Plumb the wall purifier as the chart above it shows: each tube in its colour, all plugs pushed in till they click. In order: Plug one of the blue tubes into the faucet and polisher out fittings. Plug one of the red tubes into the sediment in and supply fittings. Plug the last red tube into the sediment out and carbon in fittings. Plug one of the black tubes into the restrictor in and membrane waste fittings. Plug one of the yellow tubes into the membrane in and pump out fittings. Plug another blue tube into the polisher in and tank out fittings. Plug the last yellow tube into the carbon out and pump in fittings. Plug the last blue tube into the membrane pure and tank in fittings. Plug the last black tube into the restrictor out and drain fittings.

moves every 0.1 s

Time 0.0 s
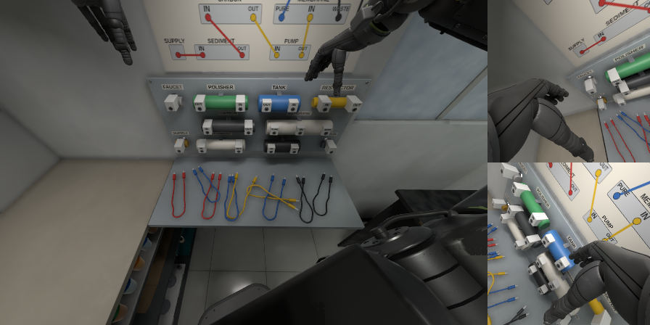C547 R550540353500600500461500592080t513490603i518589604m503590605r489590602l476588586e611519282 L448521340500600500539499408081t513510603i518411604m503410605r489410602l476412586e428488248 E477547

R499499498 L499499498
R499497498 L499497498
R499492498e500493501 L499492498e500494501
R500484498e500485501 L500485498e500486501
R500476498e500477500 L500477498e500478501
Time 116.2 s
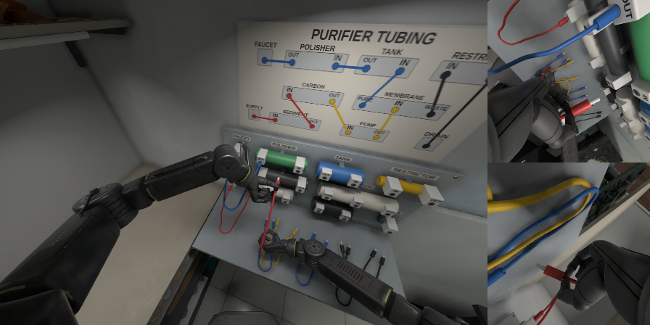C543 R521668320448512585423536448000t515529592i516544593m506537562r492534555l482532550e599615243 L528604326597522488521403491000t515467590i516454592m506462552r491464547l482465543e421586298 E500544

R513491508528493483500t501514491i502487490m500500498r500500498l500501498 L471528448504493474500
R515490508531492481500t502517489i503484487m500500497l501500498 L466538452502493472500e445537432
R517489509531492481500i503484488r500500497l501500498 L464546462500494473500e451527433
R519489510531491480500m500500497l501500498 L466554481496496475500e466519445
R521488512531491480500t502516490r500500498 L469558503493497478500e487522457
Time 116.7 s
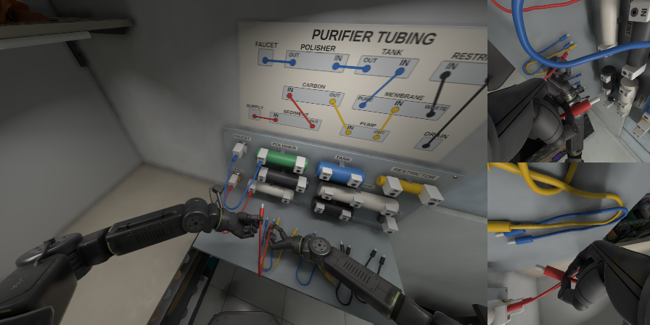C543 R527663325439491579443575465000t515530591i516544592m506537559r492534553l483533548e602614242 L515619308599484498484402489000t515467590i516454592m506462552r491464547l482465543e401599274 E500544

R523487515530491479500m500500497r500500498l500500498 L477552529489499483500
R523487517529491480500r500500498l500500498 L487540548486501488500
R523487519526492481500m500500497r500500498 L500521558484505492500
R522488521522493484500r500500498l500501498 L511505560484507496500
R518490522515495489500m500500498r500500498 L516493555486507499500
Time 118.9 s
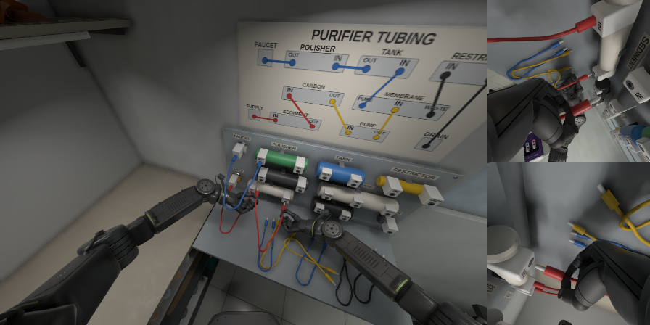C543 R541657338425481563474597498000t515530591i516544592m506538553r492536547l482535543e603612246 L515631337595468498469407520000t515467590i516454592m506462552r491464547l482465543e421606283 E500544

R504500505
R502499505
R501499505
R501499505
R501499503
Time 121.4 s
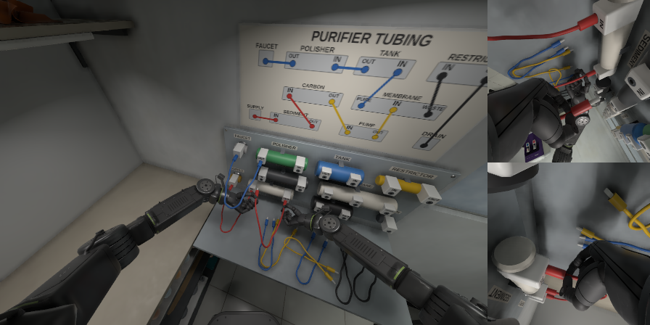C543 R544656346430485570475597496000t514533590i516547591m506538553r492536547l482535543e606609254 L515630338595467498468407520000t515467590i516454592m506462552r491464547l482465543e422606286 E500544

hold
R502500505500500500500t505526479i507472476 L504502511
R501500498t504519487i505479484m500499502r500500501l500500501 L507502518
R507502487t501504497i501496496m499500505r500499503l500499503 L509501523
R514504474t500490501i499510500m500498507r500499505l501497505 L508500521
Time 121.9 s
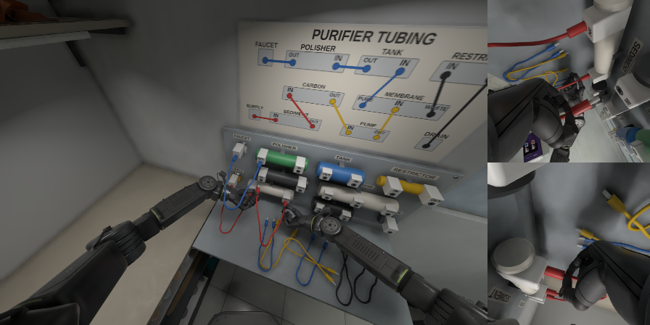C543 R544656342431485571475597496000t514532590i516547591m505537556r492535549l482534545e606608250 L517631342594467498468407521000t515467590i516454592m506462552r491464547l482465543e425605285 E500544

R516501456501496498500t500487501i499513500m500499505r500499504l501498505 L505498512t505475479i507527475
R513494443502492495500i498512501m500500502 L503498503t504478484i506525480r500500499
R508481446504484490500t500494500i499505501m500501503r500500502l500500502 Lt504480486i506523483
R504471455505476485500t500499500 L499499499
R502464463506471481500r500500502l500500501 Li506523482
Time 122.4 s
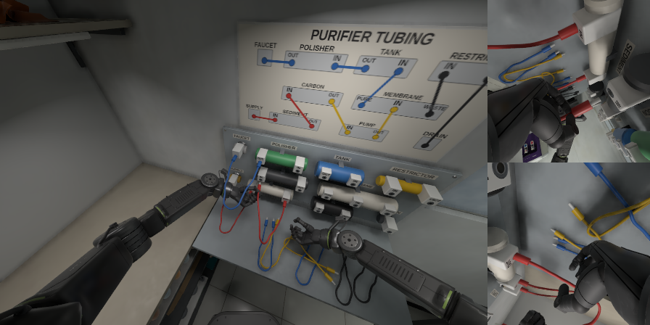C543 R548652323418492556488599497015t514520591i514559592m506537562r492534554l482533549e616599240 L518631345595468498469407520000t514468591i516455593m506462552r491464547l482465543e428605288 E500544

R502460467506468480500l500500501
R502459467506468480500 Lt504479484
R502458465507467479500r500499501
R501457465507467479500
R501458466506468479500
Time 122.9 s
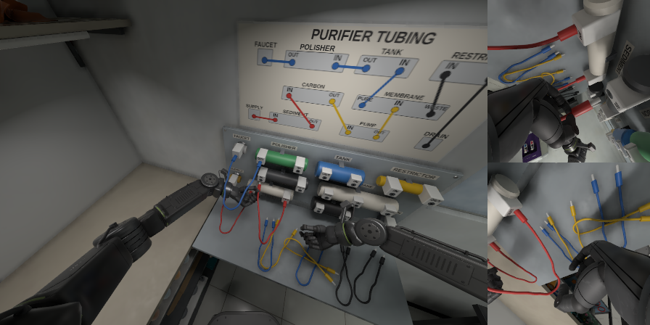C543 R548636308402515515517598507015t514520591i514559592m506537562r492534555l482533550e626578242 L518631344595468498469407520000t515469590i516455592m506462552r491464547l482465543e428605288 E500544

R500463471505471482500
R500469476505476485500
R500480484503484490500
hold
hold
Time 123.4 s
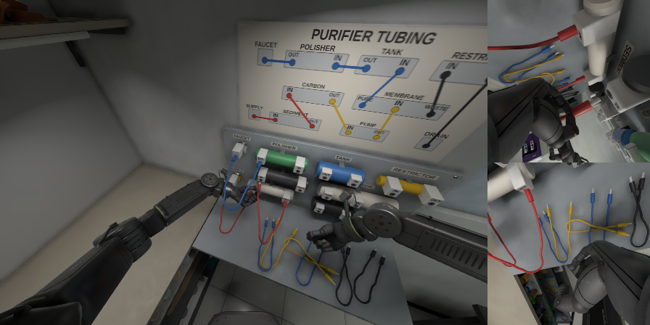C543 R549627300405531492530594517015t514520591i514559592m506537562r492533555l482533550e629568242 L518631344595468498469407520000t515469590i516455592m506462552r491464547l482465543e428605288 E500544

R499498498
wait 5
L498499498
hold
hold
L499499499
hold
hold
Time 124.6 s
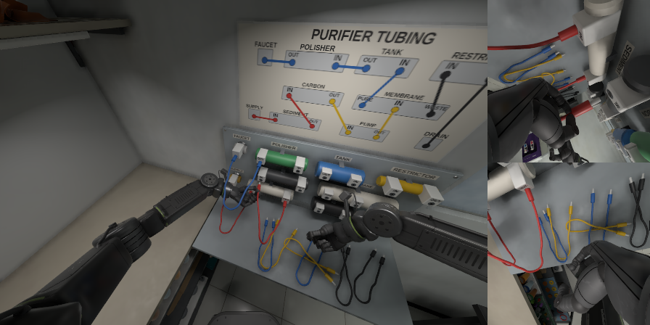C543 R549627300406532491530594517015t514520591i514559592m506537562r492533555l482533550e629568243 L517631344595468498469407520000t515469590i516455592m506462552r491464547l482465543e428605288 E500544

L501500503501501500500
L502501507503501500500
L502501508
L502500507
L502500506
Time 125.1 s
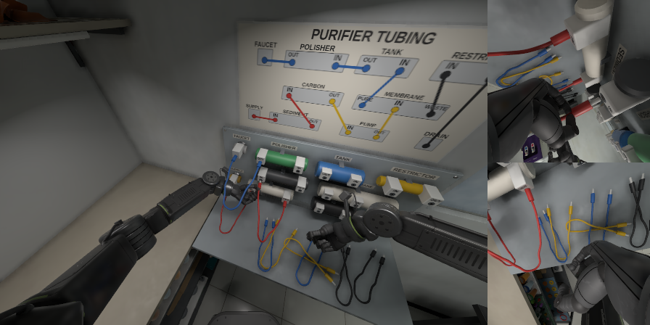C543 R549627300406532491530594517015t514520591i514559592m506537562r492533555l482533550e629568242 L518631347595468497469407518000t515469590i516455592m506462552r491464547l482465543e431604289 E500544

L501499505
L501499505
L501499504
hold
L500499501t503480486i505521483
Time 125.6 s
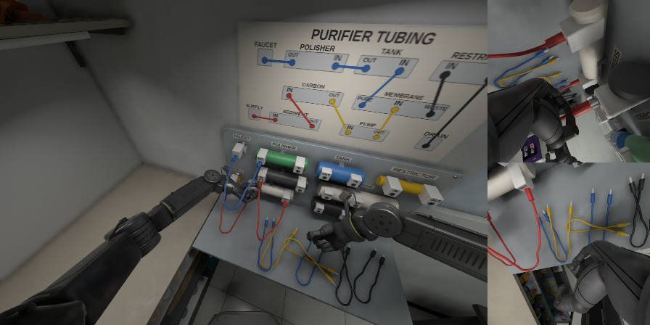C543 R549627300406532491530594517015t514520591i514559592m506537562r492533555l482533550e629568243 L519631349595468497469407518000t514469590i516455592m506462552r491464547l482465543e433603291 E500544

hold
Lt504477483i506523480
Lt505475480i507525476
Lt505473477i507526473
L498499501500499500500t506472476i508527472
L495498503499497501500
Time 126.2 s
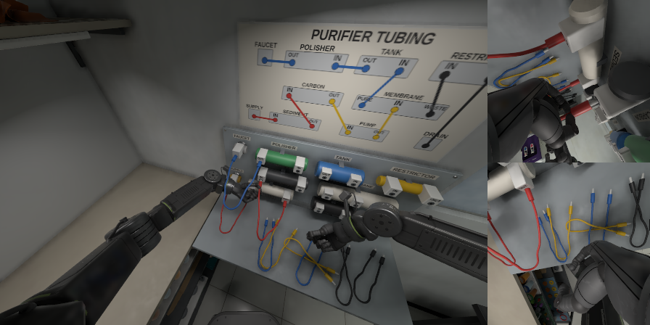C543 R549627300406532491530594517015t514520591i514559592m506537562r492533555l482533550e629569243 L519631349595468497469407518000t514468590i516454592m506462552r491464547l482465543e433603291 E500544

L495497505498495503500
L497497507498493506500
L500498510499491509500t506474477e490490505
L502498512500488511500i508529473e488487507
L503499511500491507500
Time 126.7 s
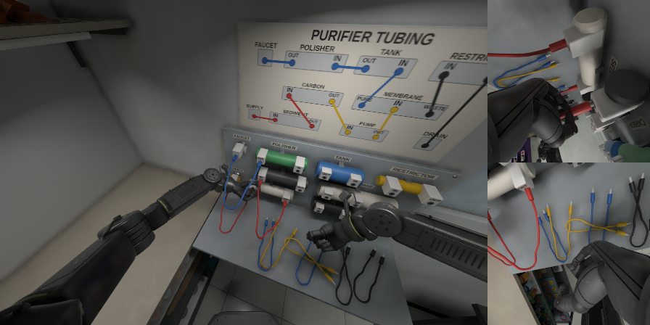C543 R549627300406532491530594517015t514520591i514559592m506537562r492533555l482533550e629569243 L519631352597475505474405518000t514466590i515453592m506462552r491464547l482465543e429601292 E500544

L502498513498495498500t506475478
L503499514498500496500
L503499514501501501500i508530474
L503500513502501503500
L503501511500500498500
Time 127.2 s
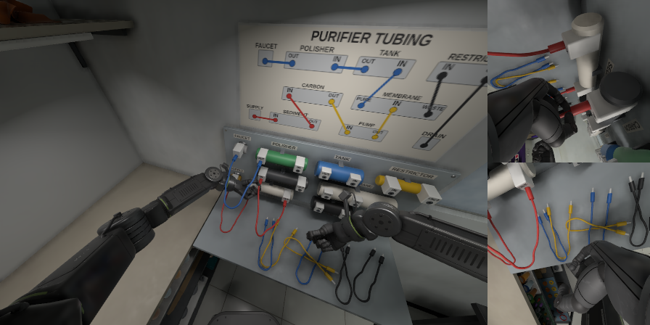C543 R549626301406532491530594518015t514520591i514559592m506537562r492533555l482533550e629569245 L520631355597478509477404517000t514465589i515452591m506462552r491464547l482465543e431600294 E500544

L503501512498500493500
hold
hold
L503501512
hold
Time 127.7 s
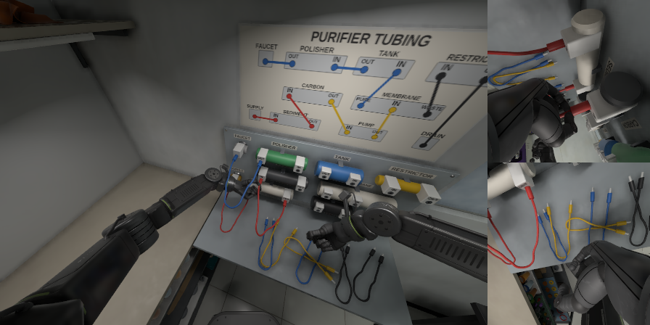C543 R549626301406532491530594518015t514520591i514559592m506537562r492533555l482533550e629569246 L520631355596473509471406518000t514465589i515452591m506462552r491464547l482465543e433602295 E500544

hold
L501500505t505476479i507528477
L497500499t504483487i505523484m500501503r500501501l500500501
L487503495t501499497i501506496m500501505r500502505l501502503
L474507490t500512501i499492500m500501508r500502507l500501504
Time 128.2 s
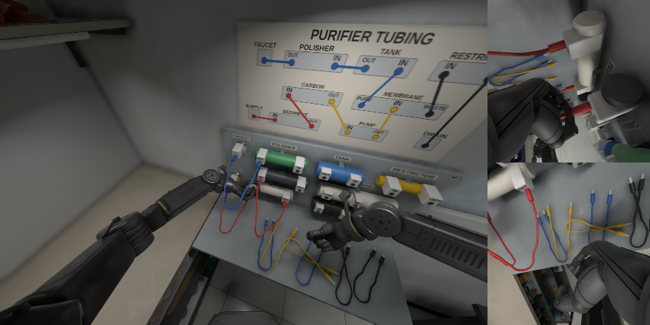C543 R549627300406531491530594517015t514520591i514559592m506537562r492533555l482533550e628569243 L517631352596473510471406518000t514468589i516453591m506463556r492466550l482466545e429602290 E500544

L461509478500500499500t500513501i499488500m500500507r500501506l500501503
L454509463t499513502i498488501
L453508452t500505501i499495501r500500502l500500501
L456508448501499498500r500500502l500500501e450503459
L457509447l500500501
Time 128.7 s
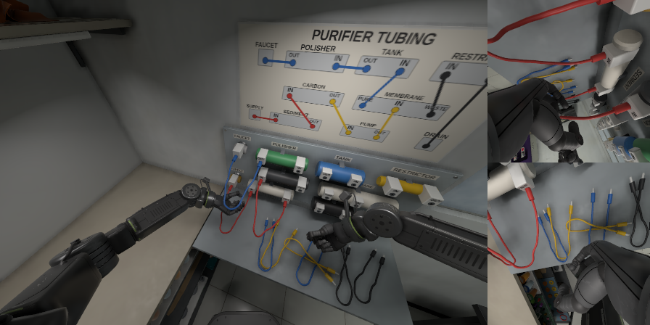C543 R549627300406532491530594517015t514520591i514559592m506537562r492533555l482533550e629568243 L500635338595471511470406518015t514480591i514441592m506463562r492466555l481466548e412605278 E500544

L458508446l500500501
L457505446l501501502
L457501445
L458497444
L461494445500502500500
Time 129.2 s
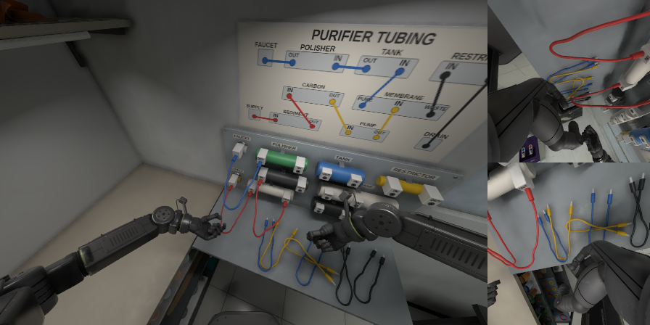C543 R549627300406532491530594517015t514520591i514559592m506537562r492533555l482533550e629569243 L483636316595471511470406517015t514480591i514442592m506463562r492466556l482467550e393601259 E500544

L467492451
L474490460499502501500
L484492474
hold
hold
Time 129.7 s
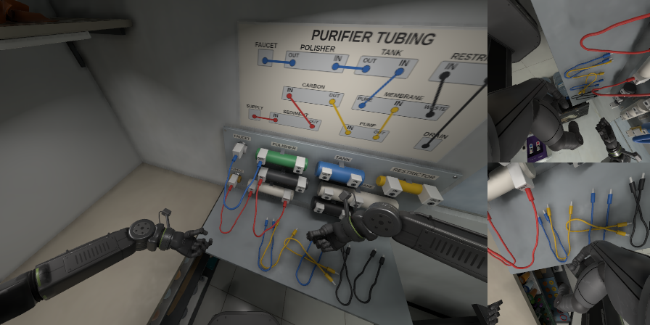C543 R549627300406532491530594517015t514520591i514559592m506537562r492533555l482533550e629569243 L475634303596472510471406519015t514480591i514442592m506463562r492466556l482467550e384592249 E500544

hold
L500500498
hold
B499498498
B497490493
B493479486
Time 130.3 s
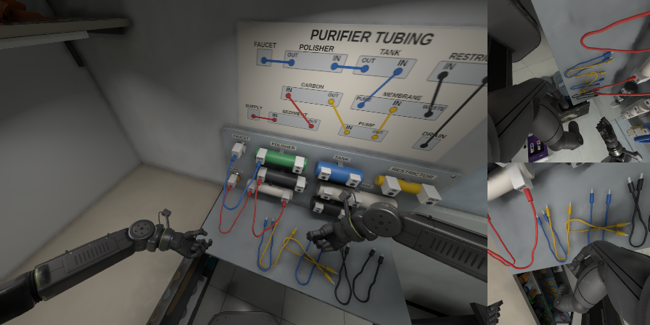C543 R549627300406532491530594517015t514520591i514559592m506537562r492533555l482533550e630569243 L475634303595472510470406519015t514480591i514442592m506463562r492466556l482467550e385592248 E500544

B489468478
B485459471
B482451466
B480445462
B479442458
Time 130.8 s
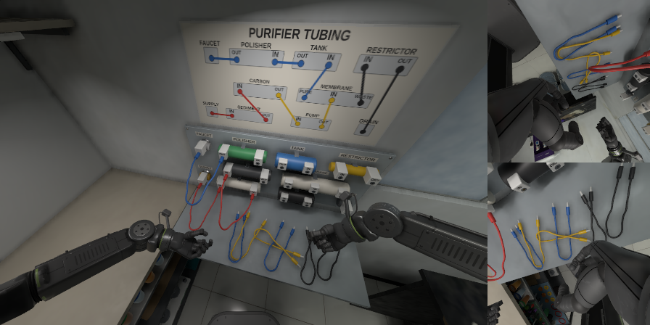C543 R549627299406532491530594517015t514520591i514559592m506537562r492533555l482533550e633568239 L475634302596472510471406519015t514480591i514442592m506463562r492466556l482467550e387592249 E500544

B478440456
B478439457
B478441459
B480446461
B482452465
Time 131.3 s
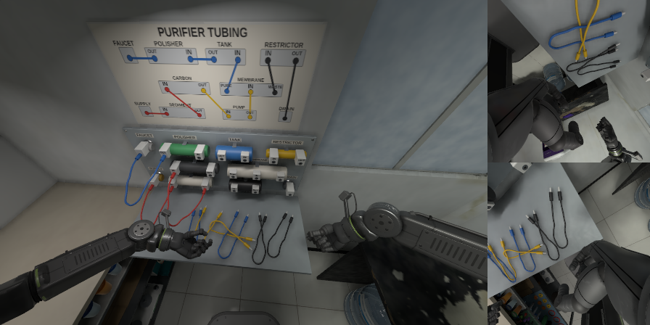C543 R549627300405531491529594517015t514520591i514559592m506537562r492533555l482533550e628568243 L474634303596473510471406519015t514480591i514442592m506463562r492466556l482467550e382592248 E500544

B486459471
B489468478
B493479485
B496490493
hold
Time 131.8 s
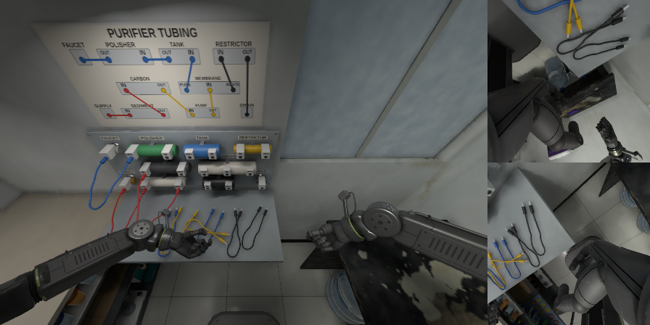C543 R548627300405531491529594517015t514520591i514559592m506537562r492533555l482533550e627569244 L474634303596472510471406519015t514480591i514442592m506463562r492466556l482467550e381592249 E500544

hold
hold
hold
hold
hold
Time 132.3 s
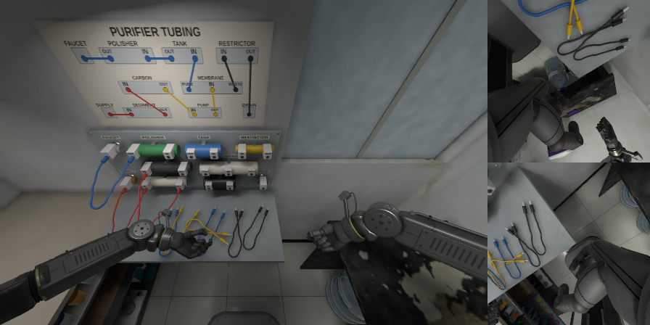C543 R549627300406532491530594517015t514520591i514559592m506537562r492533555l482533550e629569243 L475634303596472510471406519015t514480591i514442592m506463562r492466556l482467550e384592248 E500544

hold
hold
L501506506504502507500
L505512513508504516500
L509519520512506524500
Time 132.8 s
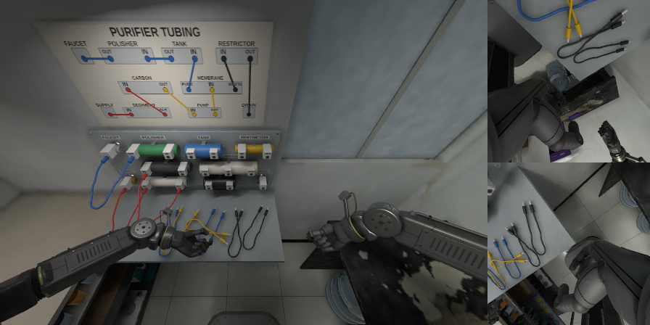C543 R549627300406532491530594517015t514520591i514559592m506537562r492533555l482533550e629569243 L475636304597478507477404516015t514480591i514442592m506463562r492466556l482467550e384592251 E500544

L511522524515507529500
L512524526516508531500
L511524527517508532500
L512524527517508532500
L512524527517508532500
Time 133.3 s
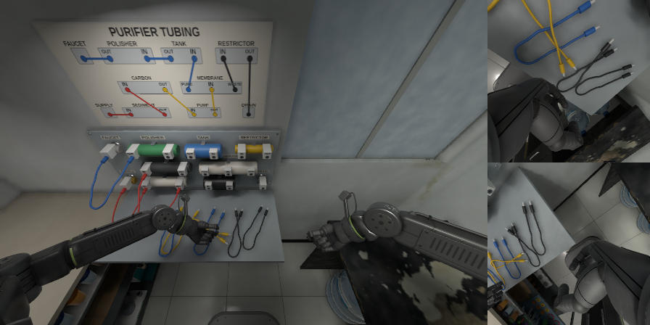C543 R549627300406532491530594517015t514520591i514559592m506537562r492533555l482533550e629569243 L480647314598519495519402495015t514480591i514442592m506463562r492466556l482467550e390593264 E500544

L513524527518508533500
L513524527518507533500
L514525527518507533500
L514525526518507533500
L515525526517508533500
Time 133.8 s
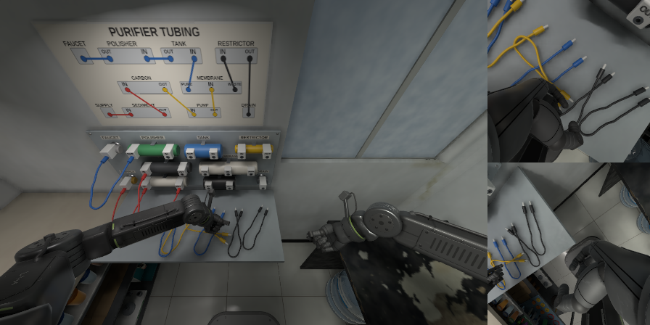C543 R549627300406532491530594517015t514520591i514559592m506537562r492533555l482533550e629569243 L485659325578562495557424469015t514480591i514442592m506463562r492466556l482467550e403597278 E500544

L515526525517508533500
L515526524517508532500e553509528
L515527524517508532500e556508525
L515528523517508533500e561508522
L515528522517508532500e564509517
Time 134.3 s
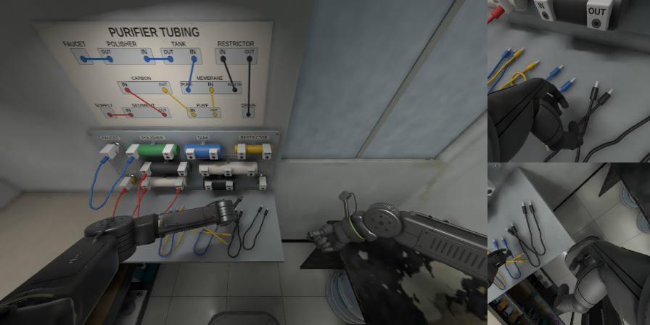C543 R549627300406532491530594517015t514520591i514559592m506537562r492533555l482533550e629569243 L490671336543590506578466447015t514480591i514442592m506463562r492466556l482467550e425602289 E500544

L514525519515507529500e561505513
L511520515513506523500e553500511
L507512509508504515500e537498508
L502506504504502508500
hold
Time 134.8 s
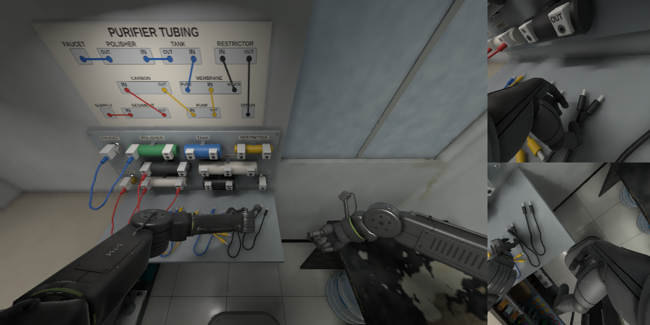C543 R549627300406532491530594517015t514520591i514559592m506537562r492533555l482533550e628569243 L493679343516597519579499438015t514480591i514442592m506463562r492466556l482467550e443602293 E500544

hold
hold
hold
L506503507500498500500t499506500i499495500
L512506515500495500500i499494500
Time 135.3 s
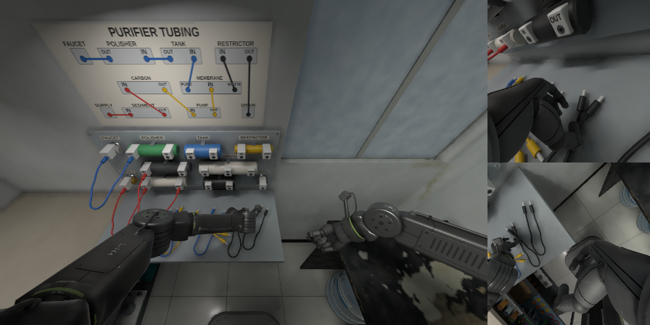C543 R549627300406532491530594517015t514520591i514559592m506537562r492533555l482533550e629569243 L494679344515597519579500439016t514481591i514441592m506463562r492466556l482467550e444602293 E500544

L517508522501494500500t499505500
L518508523501493500500
L515509520501494500500e546504491
L512511515500495500500e545504488
L507513509
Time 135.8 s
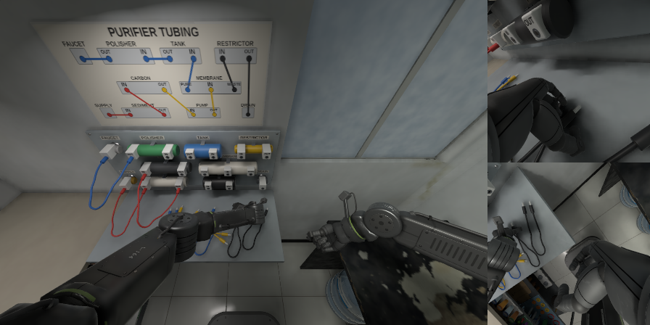C543 R549627300406532491530594517015t514520591i514559592m506537562r492533555l482533550e628569242 L500683352513597520584500446024t513486591i513436592m506463562r492466556l482467550e461603291 E500544

L503513504
L499509499
L497504495
L494501492
L491501489
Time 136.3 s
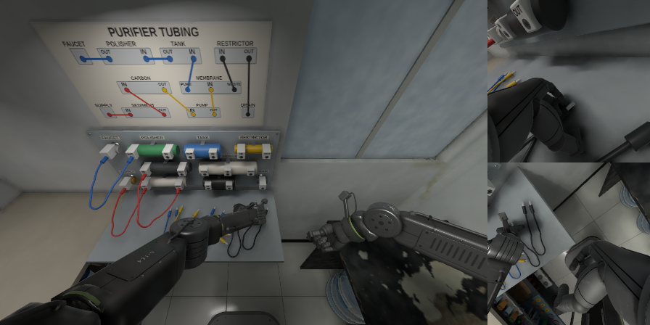C543 R549627300406532491530594517015t514520591i514559592m506537562r492533555l482533550e628569243 L500687353513597520584500446024t513486591i513436592m506463562r492466556l482467550e466605289 E500544

L488501489m499501501
L485500489r500500499
L483500490
L484500491
L488500493
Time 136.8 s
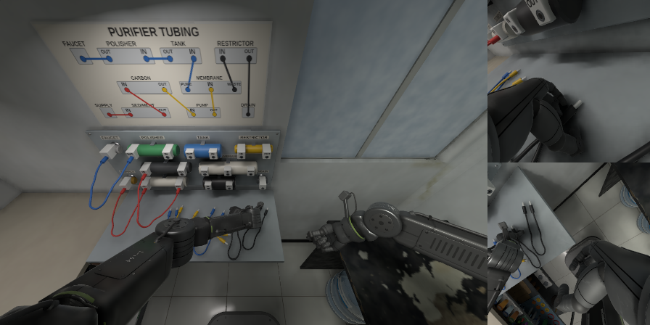C543 R549627300406532491530594517015t514520591i514559592m506537562r492533555l482533550e628569243 L496687349513597520584500446023t513486591i513435592m505464562r492466555l482467550e457606289 E500544

L493500494
L500500494m500499500
L506500493
L508500494i500500499m501499500
L507500495
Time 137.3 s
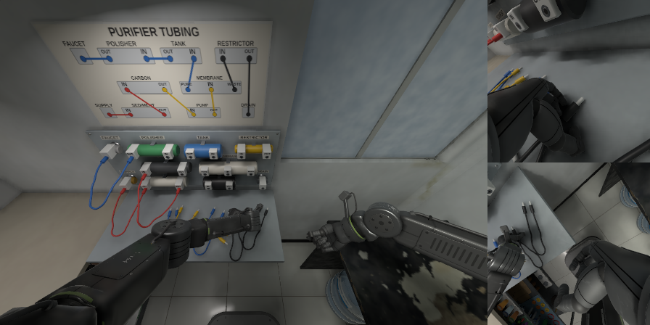C543 R549627300406532491530594517015t514520591i514559592m506537562r492533555l482533550e629568243 L495687347513597520584500446024t513486591i513435592m505463563r492466555l482467550e455607289 E500544

hold
Li500500501r500500501
L500500499
L499500499m500501500
Lt500501500
